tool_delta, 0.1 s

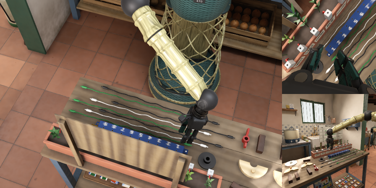R 195 1350 613, -26 94 -23, -7 22 97, 44. Base. Camera 2308, 0 85 52, 100 0 0

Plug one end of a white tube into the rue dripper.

R490475516491491512500 B500500500
